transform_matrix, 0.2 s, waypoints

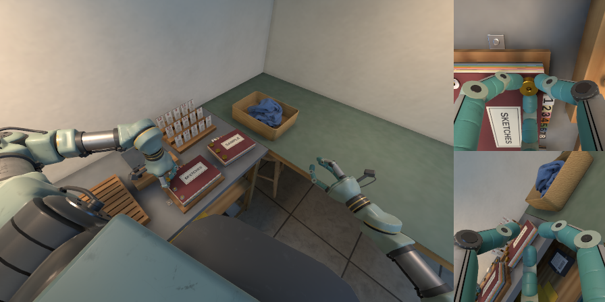R 587 -79 141, 64 77 -2, 6 -8 -99, 26, tips 0 -21 146, 18 10 146, -18 11 146. L 308 411 70, 0 0 -100, -23 97 0, 16, tips 0 15 146, 14 -9 146, -15 -7 146. Base. Head 28 48. Camera 94 38 646, 59 31 -75, 46 -89 0
right matrix: 0.767 0.065 0.638 0.587 -0.633 -0.084 0.770 -0.079 0.103 -0.994 -0.023 0.141; gripper: 0.026; thumb: 0.000 -0.021 0.146; index: 0.018 0.010 0.146; middle: -0.018 0.011 0.146
left matrix: -0.974 -0.229 0.004 0.308 -0.229 0.974 0.005 0.411 -0.005 0.004 -1.000 0.070; gripper: 0.016; thumb: 0.000 0.015 0.146; index: 0.014 -0.009 0.146; middle: -0.015 -0.007 0.146
base: 0.000 0.000 0.000
head: 0.483 0.844

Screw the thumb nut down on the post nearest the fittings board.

right matrix: 0.767 0.065 0.638 0.587 -0.633 -0.083 0.770 -0.079 0.103 -0.994 -0.022 0.141; thumb: 0.000 -0.022 0.146
left matrix: -0.932 0.363 0.005 0.308 0.363 0.932 0.001 0.412 -0.005 0.002 -1.000 0.071; gripper: 0.001; thumb: 0.000 0.002 0.140; index: -0.002 0.002 0.136; middle: 0.002 0.001 0.137
head: 0.481 0.844
